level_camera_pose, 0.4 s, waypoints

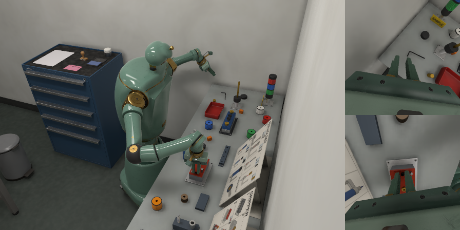R 78 1084 1001, 0 100 1, -97 0 25, 13. L 265 1006 1890, 65 76 3, 6 -1 -100, 19. Base. Camera 1157, -2 59 81, 100 4 0
R520771500500600501403500525013 L566752722565576503506499400019 B500500500

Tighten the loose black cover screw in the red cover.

R520771500500600501417500444013 B500501500
